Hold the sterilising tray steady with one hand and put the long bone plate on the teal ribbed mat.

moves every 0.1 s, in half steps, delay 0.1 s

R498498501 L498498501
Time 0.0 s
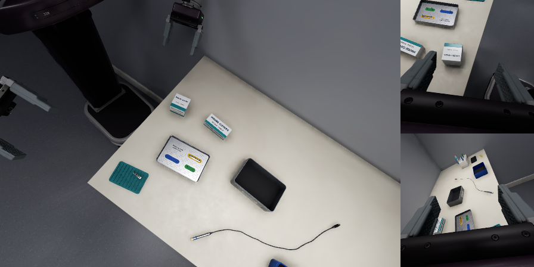C568 R438594277587516454451529418094e382520329 L500629370479566428409514539094e496524418

R498502501 L498502501
R498514501e500516500 L498514501e500516500
R498528504e499532503 L497530502e498532501
R498542504e500544500 L498542504e500544500
R498550501e500550493 L499550503e506552499
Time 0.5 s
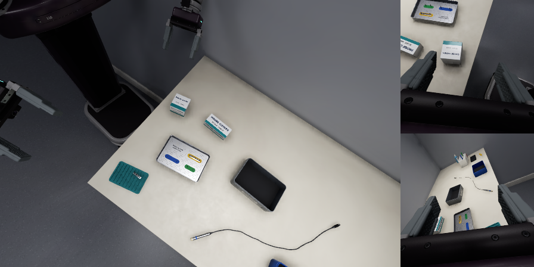C568 R438597277587516454451529418094e382523329 L500633370479566428409514539094e496528418

R498550501e500552493 L498552501e506552499
R498546501e501546497 L500546500e502546499
R498544504e500544500 L498542501e500544500
R498542504e500544500 L497540502e498542501
R498540501e501544502 L498540504e498542501
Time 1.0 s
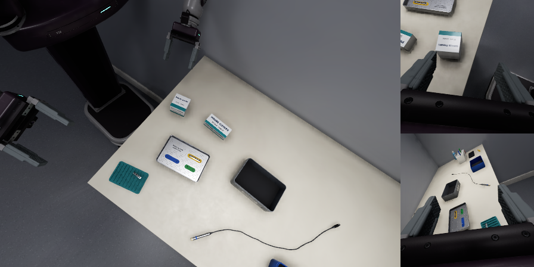C568 R438612278587516454451529418094e382536328 L500647370479566428409514539094e497541418

R498540501e501542502 L499540503e498542501
R498536501e500540504 L500538500e497540499
R498526501e499532510 L500526500e494530501
R498512501 L498510501e494514501
hold
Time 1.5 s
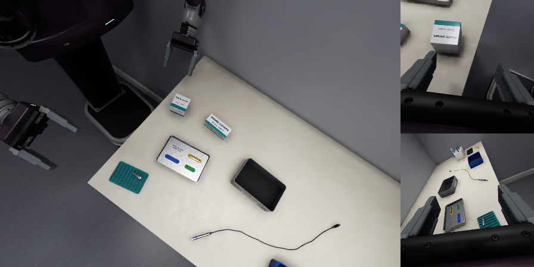C568 R438621277587516454451529418094e382547329 L500656370479566428409514539094e496551418

hold
hold
hold
R507500503 L501498494500498500500
R516500507501500502500 L506496487500496500500
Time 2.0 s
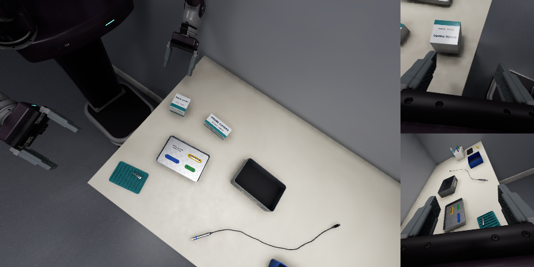C568 R438621277587516454451529418094e382547329 L500656370479566428409514539094e496551418

R531504509501500506500 L512492474498494501500
R547510508503498508500 L519490458499490503500
R567516510504498510500 L527488441499486503500
R581522513503498512460 L532486426499484503460
R589526515504498514460 L538488417498480504460
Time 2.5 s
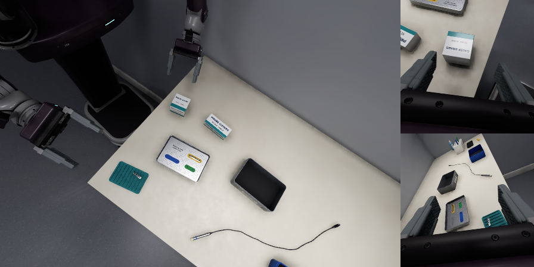C568 R451624280586523455450527418094e389547331 L506654359484565426406512531094e495551413

R590530517505498516460 L541492414497480502460
R592536516505498516464 L540496412497480502464
R592540516505498516500 L541498411497478502500
R589544515504498514500 L541504414496478505500
R588548516504498514500 L541508411495478503500
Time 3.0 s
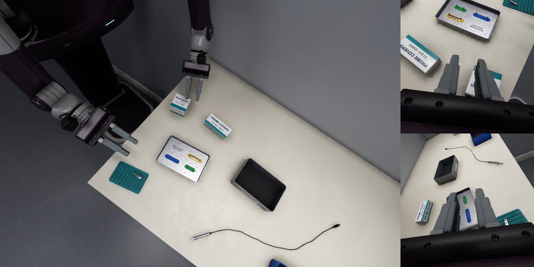C568 R473633283583535457448524418028e404551332 L515654338494564423402509515028e493555400

R588552516504498514500 L541512411495478503500
R585554516506498513500 L541514414495478503500
R583556517506496513500 L539518415495480503500
R580558516504496514500 L539522415495480503500
R577558514504498514500 L537526419493480504500
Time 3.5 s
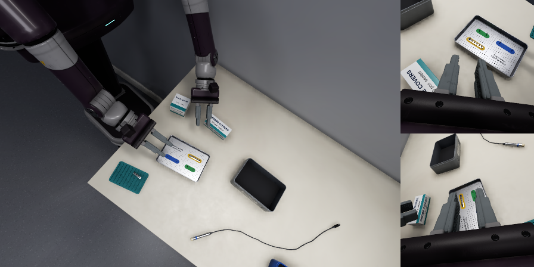C568 R499650288578549462447520417028e420561332 L528658311506561421400504495028e493567388

R569554513505498511500 L535526427493482504500
R557546512503498508500 L529524440494484501500
R544538510501498506500 L523518453496488500500
R528524506 L514512470497492499500
R517514504501500502500 L507506481497494499500
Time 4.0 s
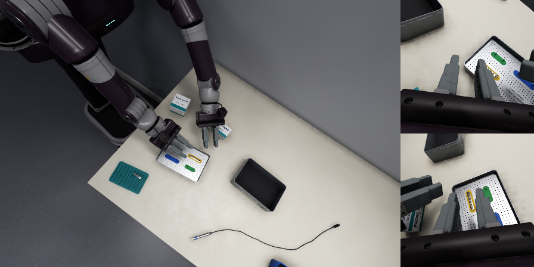C568 R515663291574556464447517417028e433574332 L536665295514558420402500483028e493583379

L505500492
R501500502
L499498503
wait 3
R498496501 L497496502
R497494502
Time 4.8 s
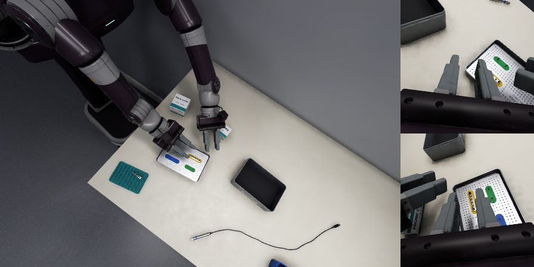C568 R516664291574557465447518417028e434577333 L537666293516557419402500481028e493586378

hold
hold
L498498504
hold
R503504501497498502500 L498502497
R509516499491494505500 L499510484
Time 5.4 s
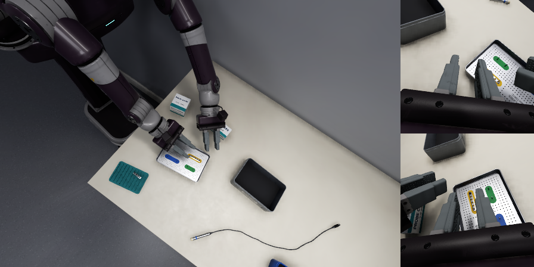C568 R516664291574557464447517417028e434576333 L536666293516557419402500480028e493585378

R515528498488490507500 L500518477500502500500
R517538497485486509500 L500524477
R520540497485486509500e503560501 L499524484e497528492
R518532498486490508500 L497522492
R507516500490494504500 L496520498
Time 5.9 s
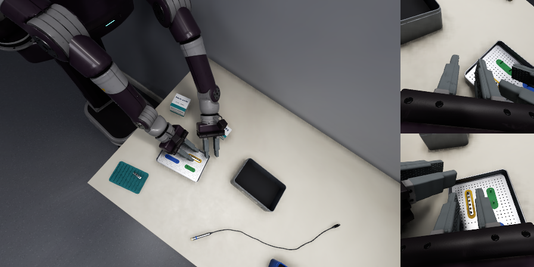C568 R521673290573559465455503411028e437586332 L537672288515557420402500481028e493593375

Re471550518 L497518499e497520499
R497498502 L498514501
hold
hold
hold
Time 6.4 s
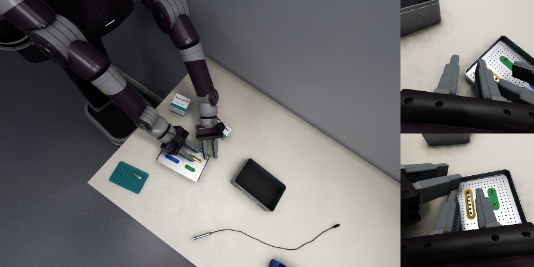C568 R522675290573558465457500410028e432595335 L537676287515557419402500481028e493598375

L498498501500500500497
hold
L497496502500500500497
hold
L497498502500500500497
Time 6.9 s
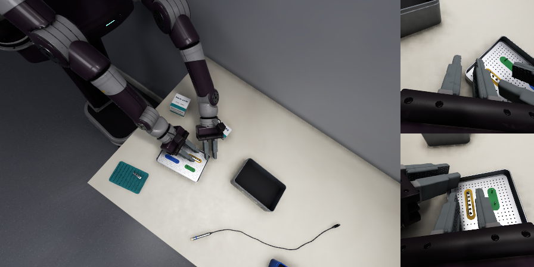C568 R522675290573558465457500410028e432595335 L537676287515557419402500481022e493598375

hold
L497498502500500500497
hold
L498498504500500500497
hold
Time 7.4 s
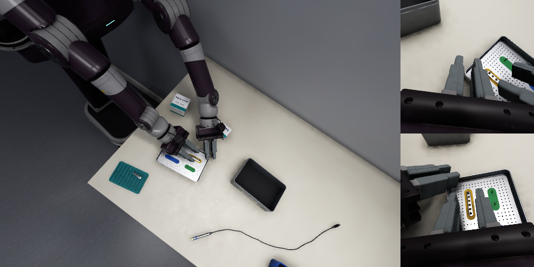C568 R522675290573558465457500410028e432595335 L537676287515557419402500481013e493598375

L498498504499500498497
hold
R498498501 L497498502500500500497
hold
hold
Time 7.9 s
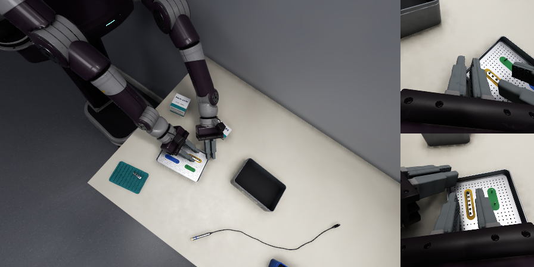C568 R522675290573558465457500410028e432595335 L537675287515557419402500482010e493598375

hold
R498506501
R498514501
R498516504
R498512504
R497510502e498518501
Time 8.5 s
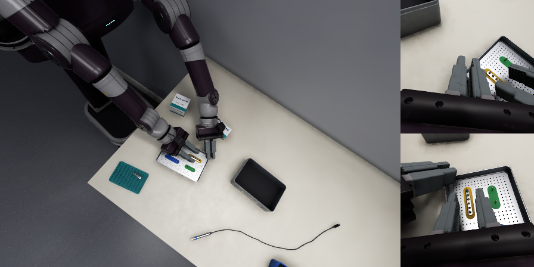C568 R522677290573558465457500410028e433597335 L537675287515557419402500482010e493598375

R498508501
hold
hold
hold
R498500501500500500497
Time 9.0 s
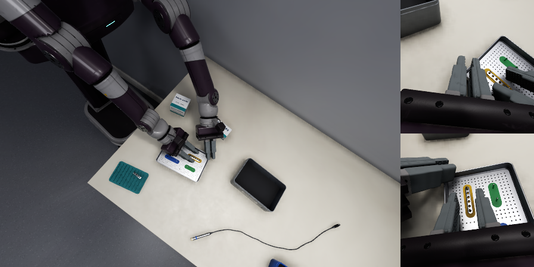C568 R522679290574558465457500410028e432599335 L537675287515557419402500482010e493598375

hold
R498500501501500502497
hold
R497500502500500500497
hold
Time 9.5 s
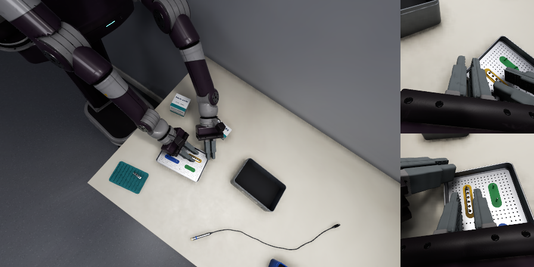C568 R522679290573558465457500410022e433599335 L537675287515557419402500482010e493598375

R498500501500500500497
hold
R498500501500500500497
hold
R498500501500500500497
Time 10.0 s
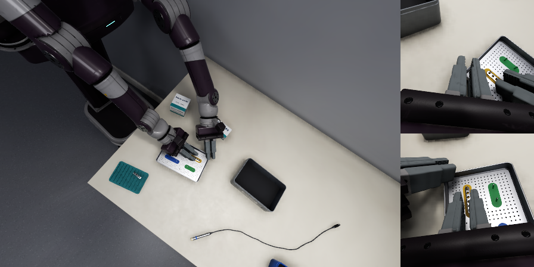C568 R522679290574558465457500410013e432599335 L537675287515557419402500482010e493598375

hold
R498500501500500500497
hold
hold
hold
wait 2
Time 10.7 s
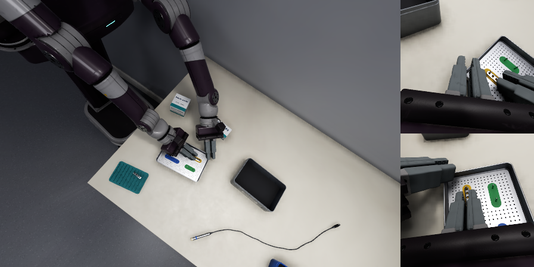C568 R522679290574558465457500410007e432599335 L537675287515557419402500482010e493598375

R498492501
R497486502
R498478501
R498478501
R498474501
R498472501
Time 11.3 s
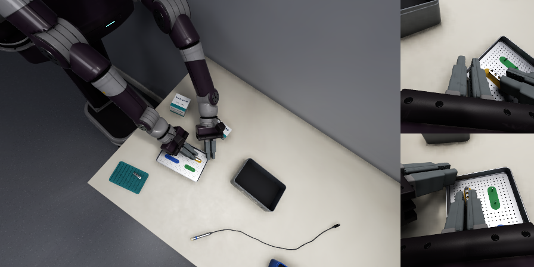C568 R521676290573558465457500410007e432597335 L537675287515557419402500482010e493598375

R498480501
hold
hold
R483496496500498500500
R463494490500496500500
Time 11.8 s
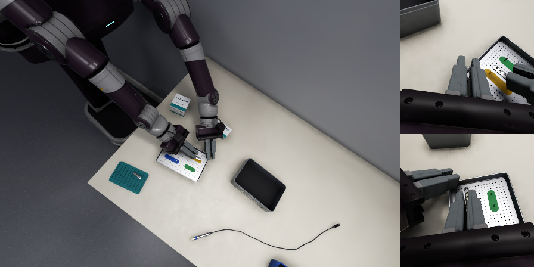C568 R521672290573558465457500410007e431594335 L537675287515557419402500482010e493598375

R438490480500494500500
R419488472500492500500
R406492469500490500500
R398494469500488500500
R396496468500488500500
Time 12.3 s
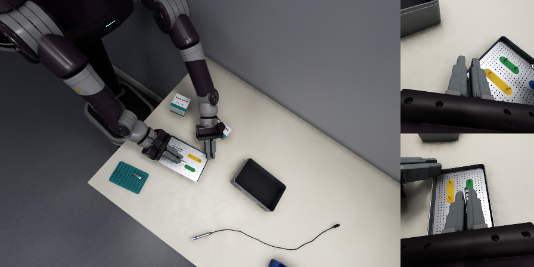C568 R505670284576558469462500407007e423584329 L537675287515557419402500482010e493598375

R398498469500488500500
R397504467500488500500
R395506467500488500500
R395510467500488500500
R400510468500488500500
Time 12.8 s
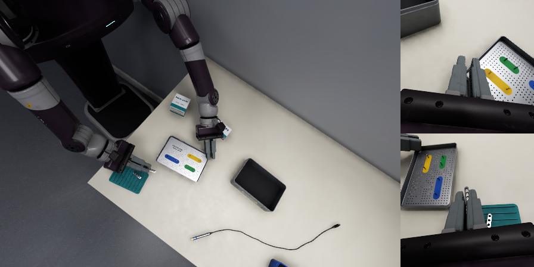C568 R478670275579557477473500404007e409579319 L537675287515557419402500482010e493598375

R416514474500490500500
R434516480500494500500
R463522490
R487524494
R498522501 L499500503
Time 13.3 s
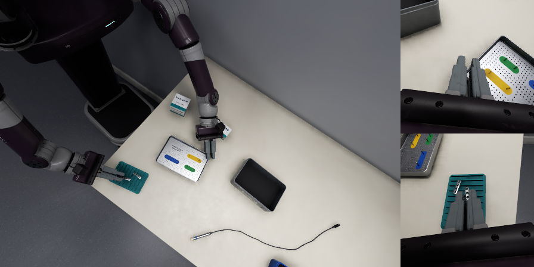C568 R459674268581557483479500402007e398581311 L537675287515557419402500482010e493598375

R499516503
R499508503498500501500
hold
hold
R499498503501500502510
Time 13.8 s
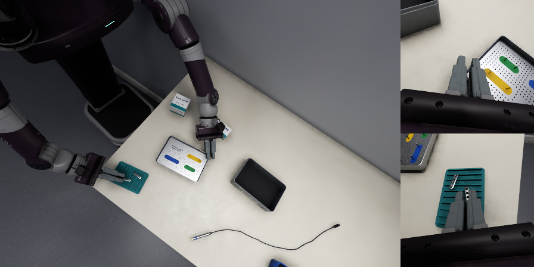C568 R458678268581557483480499402007e398585310 L537675287515557419402500482010e493598375

R499496503
hold
R498494501
R498486501
R499476503500500500538 L499500503500500500518
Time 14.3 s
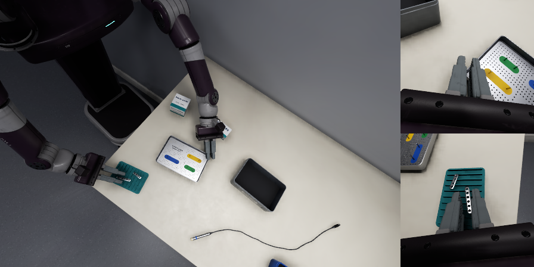C568 R458678268580557483480500402017e398584310 L537675287515557419402500482010e493598375

R494466506
R483456511
R466446517 L499494503
R454442524 L498492504
R450446526 L498478504
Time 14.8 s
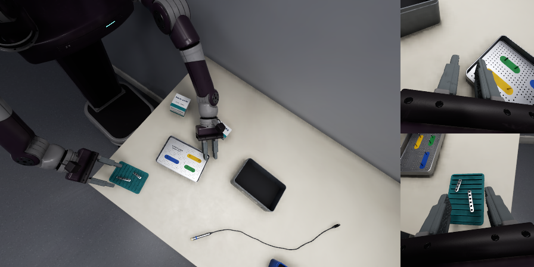C568 R454668270580557483479500402055e395575313 L537676287515557419402500482028e493598375

R455452523 L499464506500500500527
R468466517 L498450520
R480478513 L496440535
R490488506 L493434549
L491434557
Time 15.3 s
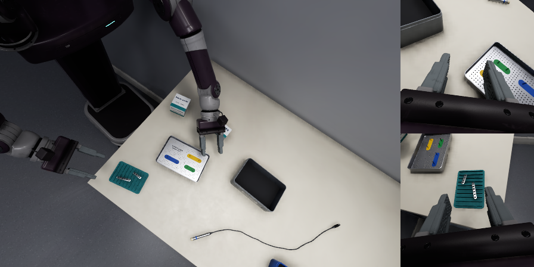C568 R445658274580557483479500402055e388564318 L537667290515557419402500482055e493586377

L493448549
L494466532
L497484518
L498494508
hold
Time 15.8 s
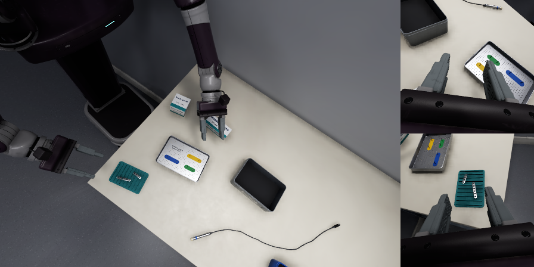C568 R444657274580557483480500402055e388564318 L535654300515557419402500482055e493571382

hold
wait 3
R500498504
hold
hold
hold
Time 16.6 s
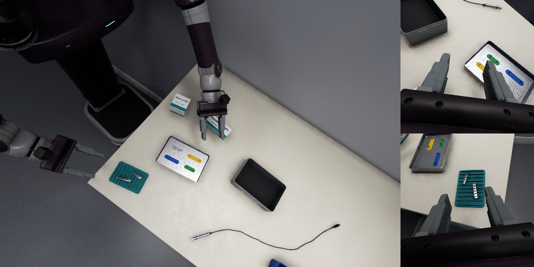C568 R444657275580557483480500402055e388564318 L535654301515557419402500482055e493571382

hold
hold
hold
hold
hold
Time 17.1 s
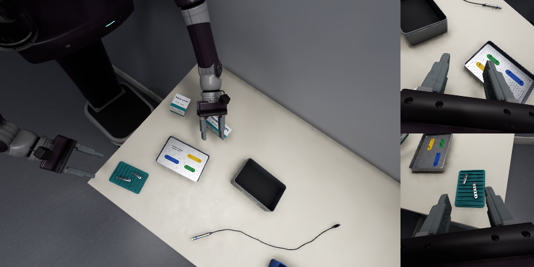C568 R444657274580557483480500402055e388564318 L535654301515557419402500482055e493571382

hold
